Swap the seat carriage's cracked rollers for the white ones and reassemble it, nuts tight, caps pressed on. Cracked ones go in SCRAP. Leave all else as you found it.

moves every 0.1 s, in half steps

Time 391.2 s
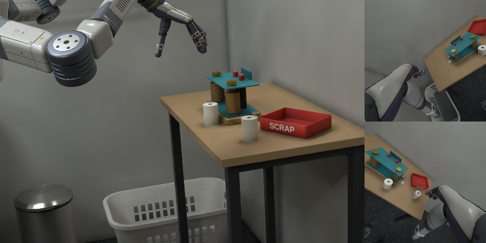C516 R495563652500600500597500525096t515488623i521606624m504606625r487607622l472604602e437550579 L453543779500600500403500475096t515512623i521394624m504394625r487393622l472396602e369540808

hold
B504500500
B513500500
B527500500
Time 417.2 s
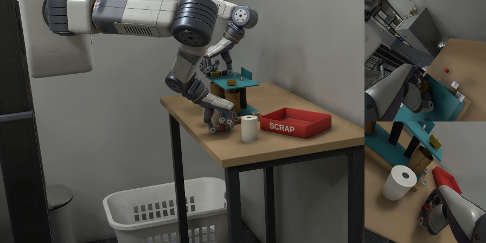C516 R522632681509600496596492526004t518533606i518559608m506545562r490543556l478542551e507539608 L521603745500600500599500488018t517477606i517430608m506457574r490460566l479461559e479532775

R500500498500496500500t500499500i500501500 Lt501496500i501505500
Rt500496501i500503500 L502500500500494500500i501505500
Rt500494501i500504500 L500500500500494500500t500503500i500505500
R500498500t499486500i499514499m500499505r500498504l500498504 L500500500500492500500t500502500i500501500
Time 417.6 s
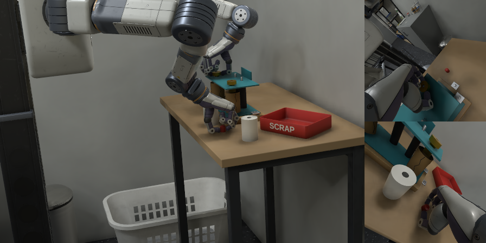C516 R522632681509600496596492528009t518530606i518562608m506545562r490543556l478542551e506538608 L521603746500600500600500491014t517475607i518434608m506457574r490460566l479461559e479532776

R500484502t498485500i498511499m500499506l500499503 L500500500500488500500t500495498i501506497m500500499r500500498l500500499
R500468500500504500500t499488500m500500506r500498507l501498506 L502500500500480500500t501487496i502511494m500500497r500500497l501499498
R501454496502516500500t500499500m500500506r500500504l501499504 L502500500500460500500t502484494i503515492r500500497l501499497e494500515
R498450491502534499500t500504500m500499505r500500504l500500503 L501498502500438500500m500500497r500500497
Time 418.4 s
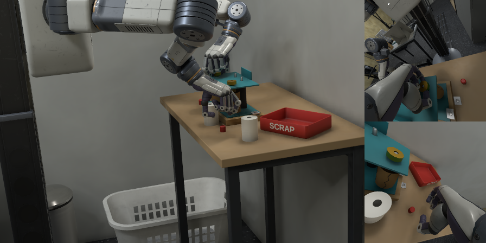C516 R521618675508600498596492475022t516521607i517572607m506544574r490541565l478539559e507536609 L522603746500600501569499572010t516472606i518436607m506457567r490460560l479460554e472533789

R490468465506584499500r500499501e506514520 L498500501498374500500e431486603
R490470465506586499500e507502522 L498500501498372500500m500500497r500499498l500499498
R492470465506586499500e511470525 L498500501498374500500
R492472463504584499500e512452529 L498500501498376500500
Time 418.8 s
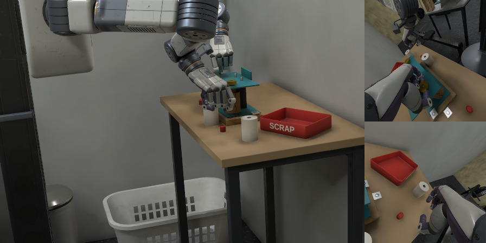C516 R519612669507600498568494427021t516521607i517572607m506544574r490540566l479539559e508536612 L522603746499600501493499600011t517472606i518436607m506457564r490459557l478459552e459529806

R494474466504574501500e507448522 L498498500499390498500m500499499r500499499l500499499e458466538
R495478470502564500500e505452515 L498500500499404498500e473422512
R496482474504556501500e501454513 L499500498500416498500
R496486481502542500500e500468508 L498500500500436498500m500499499r499499499
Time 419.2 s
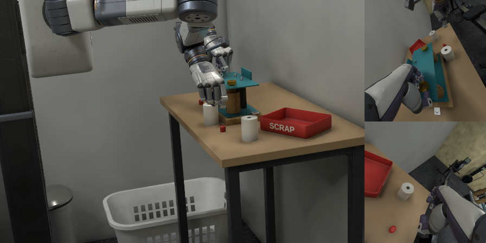C516 R518608663506600498533496406021t516521607i517572607m506544574r490540566l479539559e509527615 L522603746499600500437499577011t517472606i518436608m506456563r490459557l478458551e453515810

R497490485502530500500e499478504 L499500498500458500500
R498494489500520500500e500488502 L500500500500472500500
R499494494500516500500 L498500501500476500500e516446457
R497496493502516500500 L498500500502476500500e509464471
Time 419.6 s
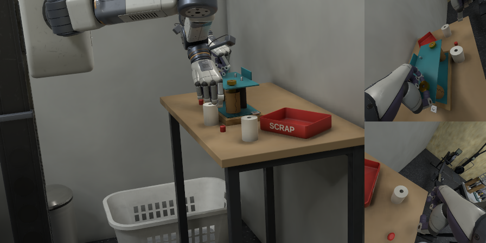C516 R518606661506600497520496402022t516521607i517572607m506544574r490540566l479539559e509524616 L522603746500600500422500563011t517472606i518436608m506455562r490458556l478458551e456500801

R498496491502516500500 L498500500502476500500
R497494493502516500500 L498500500500474500500
R499494494500516500500 L498500500500474500500e490522524
R498494491500516500500 L500500500500474500500
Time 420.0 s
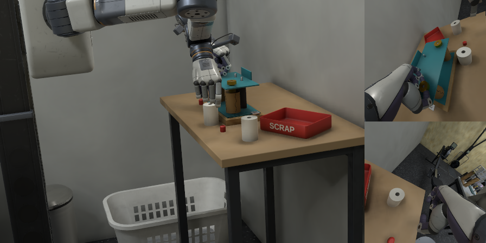C516 R517605660506600498509497400022t516521607i517572607m506544574r490540566l479539559e508524614 L522603746499600500413499550011t517472606i518436608m506455562r490458556l478458551e456500802

R498494491500518500500 L500500500500474500500
R495490485502532500500e496484491 L500502500502454500500
R495484476504550499500e493474488 L500500502502426500500
R493478468504566499500 L500500502500400498500
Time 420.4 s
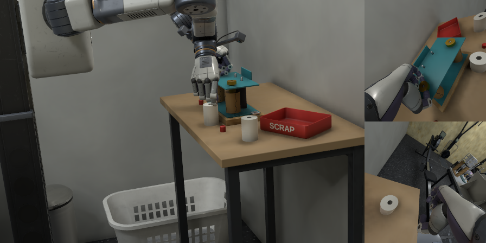C516 R516603657505600498485499401022t516521607i517572607m506544574r490540566l479539559e508521612 L522603747499600500401499516011t517472606i518436608m506455562r490458556l478458551e455509807

R492478463504576501500 L500500502500386498500
R493476461504582501500 L498500500500378498500
R491476459504584501500 L498500500500374500500e568522427
R491474461504584501500 L498500500502374500500
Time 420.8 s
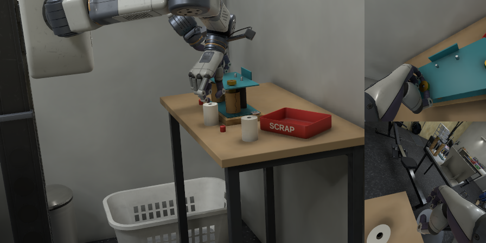C516 R515599649504600498437501422022t516521607i517572607m506544574r490540566l479539559e504521603 L522603747500600499418500442011t517472606i518436608m506455562r490458556l478458551e463516800

R491474459504584501500 L498500500501372502500e565522412
R491476459504584501500 L498500500501372502500e556526418
R491476459504584501500 L498500500500372502500e547522423
R489476458504586501500 L498500500500372500500
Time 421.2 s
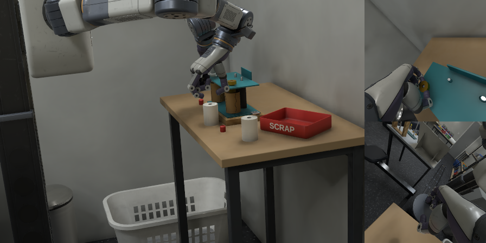C516 R513594642503600499405502468022t516521607i517572607m506544574r490540566l479539559e497521590 L521602746501600499488499401011t517472607i518436608m506455562r490458556l478458551e474521785

R489476458504586501500 L500500498500372500500
R490480463502578500500 L500500498500388502500e520538459
R493484470501562502500 L499500498500422502500
R493488478501546502500 L497504493500456502500e512462458
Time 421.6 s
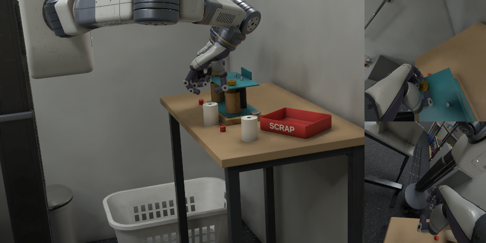C516 R511590635501600499401501515022t516521607i517572607m506544574r490540566l479539559e487523577 L521602746500600500550500414011t518472606i518436608m506455562r490458556l478458551e478527777

R494490480502536500500 L499502498500472502500e510414439
R494492480500536500500 L500500500500474500500e507408434
R494492472502548500500 L500498500500480498500e502446457
R492488465502566500500
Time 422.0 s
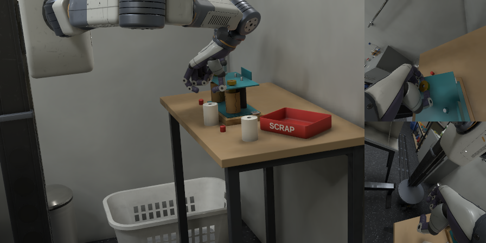C516 R510589630501600500409501542022t516521607i517572607m506544574r490540566l479539559e479524571 L521602746500600500563500422011t518472606i518436608m506455562r490458556l478458551e480514767

R490484463502572500500
R490486463500568500500 L500500500500500500500
R493492470501554502500
R495498478500538502500
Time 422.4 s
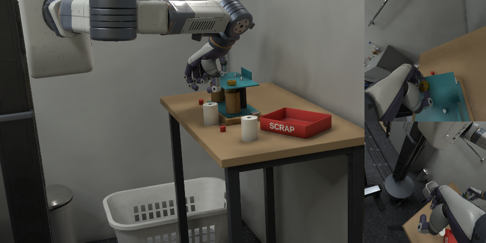C516 R509586624500600500434500576022t516521607i517572607m506544574r490540566l479539559e465528561 L521602746500600500563500423011t518472606i518436608m506455562r490458556l478458551e480514766

R496500489500520500500
R499500496500508500500
hold
R502500500500500500500
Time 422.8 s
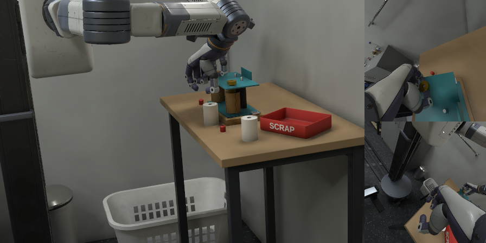C516 R508586623500600500439500579022t516521607i517572607m506544574r490540566l479539559e462529559 L521602746500600500563500423011t518472606i518436608m506455562r490458556l478458551e480514766

hold
L500500500500502500500t501490495i502511495r500499500
L500500500500510500500t500498499i500503499r500499500e500508510
L500500502500530500500t500502500i500499500r500501500e497508520
L499502504500566500500t500504501i500497500r500501500e491506537
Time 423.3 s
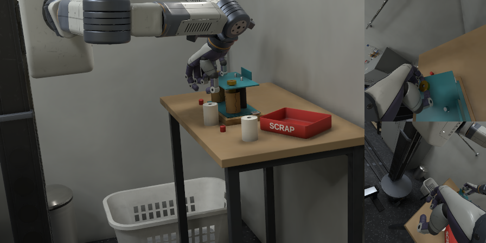C516 R508586623500600500439500579022t516521607i517572607m506544574r490540566l479539559e462529560 L521602746500600500557500418013t518473607i517434608m506455562r490458556l478458551e480515768

L499502504500600500500t499505500i500496500e484514560
L498502501500620500500e475522580
L500498502500624500500e468516587
L503498503500626498500m500501503r500501502l500501502
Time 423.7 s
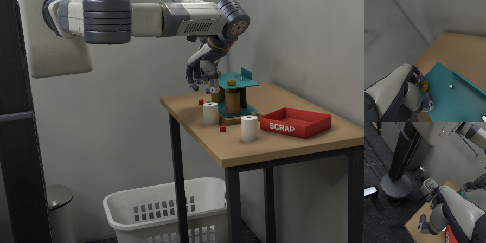C516 R508586623500600500439500579022t516521607i517572607m506544574r490540566l479539559e462529560 L521603746500600500489499401020t517477607i517430608m506455562r490458556l478458551e476517781

L503500503500624498500t500499500m500502507r500501504e457474572
L502500500500624500500m500501508l501502505
L502498500500622500500m500500506r500501506l501501503e441470579
L502500500498624500500m500500505e432498589
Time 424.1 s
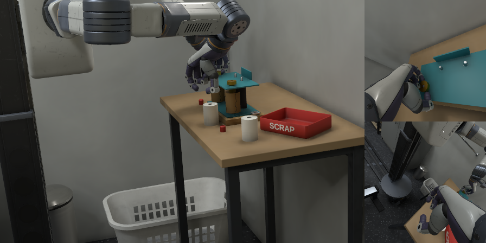C516 R508586623500600500439500579022t516521607i517572607m506544574r490540566l479539559e462529560 L521602746499600500420499439018t517477607i517430608m506456571r490460561l478460555e467513795

L503500503498624500500r500500504l501501503
L503502503500622500500r500500502
L503500503500612500500r500500502
L504500501499586498500l500500502e474472515
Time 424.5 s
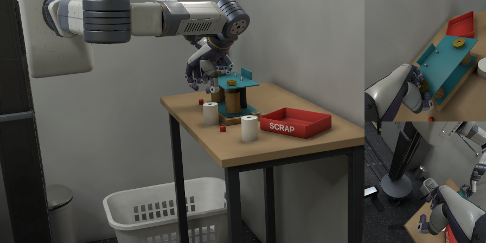C516 R508586623500600500439500579022t516521607i517572607m506544574r490540566l479539559e462529560 L521603746499600501401499515018t518476607i517430608m506457574r490460566l479461558e455512808

L504498501498554500500
L504500501498536500500t499500500
L502500500500532500500
L501500502500532500500m500500501
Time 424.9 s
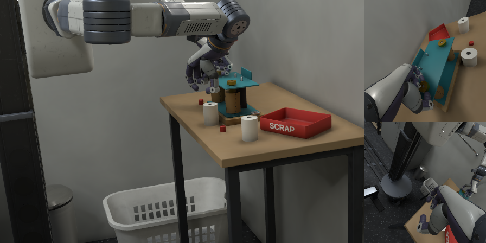C516 R508586623500600500439500579022t516521607i517572607m506544574r490540566l479539559e462529560 L522603746499600500411499545018t517476607i517430608m506457574r490460566l479461560e454506806

L500500500500534500500e510464474
L502500500500532500500e504488491
L502500499500538500500
L502500499500544500500
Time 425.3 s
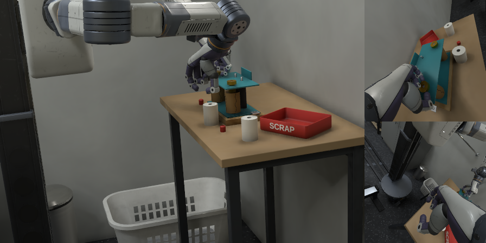C516 R508586623500600500439500579022t516521607i517572607m506544574r490540566l479539559e462529560 L522602746500600501422499563018t517477607i517430608m506457575r490460566l479461560e455504804

L500502502500552502500e473622562
L500500502500554500500e477616546
L500500500500556500500e485604527
Re498498500 L500500498500576500500e508598500
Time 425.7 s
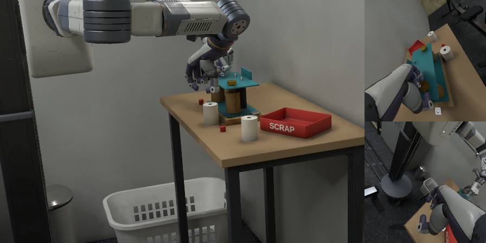C516 R508586623500600500439500579022t516521607i517572607m506544574r490540566l479539559e462529560 L522602746499600501448499585018t517477607i517430608m506457575r490460566l479461560e451525813

L500500498500598500500
R500500500 L500500498498618500500
L501500496498624500500e570534428
L499500496500626500500
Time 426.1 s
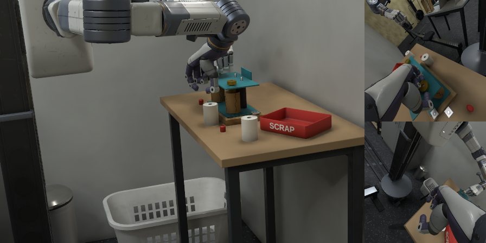C516 R508586623500600500439500579022t516521607i517572607m506544574r490540566l479539559e462528560 L522603746500600500515500599018t517477607i517430608m506457575r490460566l479461560e459538806

L499498496500626500500e578502403
L497500497502628500500e575490396
L499498498502626499500
L499498498502626499500e552484407
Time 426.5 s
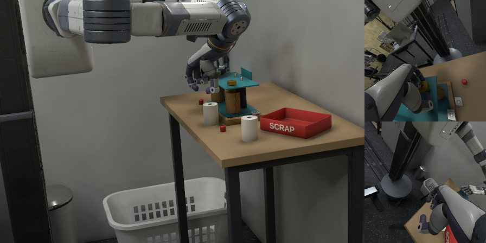C516 R508586623500600500439500579022t516521607i517572607m506544574r490540566l479539559e462529560 L522603745500600499582500557018t517477607i517430608m506457575r490460566l479461560e473538788

L500498500502624499500
L500498502504608499500e531478437
L500498502504584499500
L501498502504550499500
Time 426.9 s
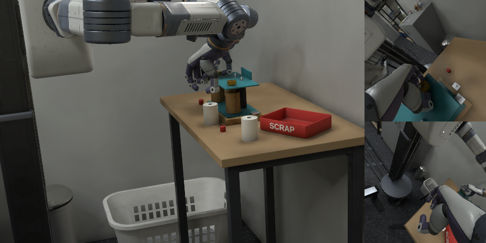C516 R508586623500600500439500579022t516521607i517572607m506544574r490540566l479539559e462528560 L521602745500600499599500490018t517477607i517430608m506457575r490460566l479461560e478535777

L501500502
hold
hold
hold
Lt501495500i500506500
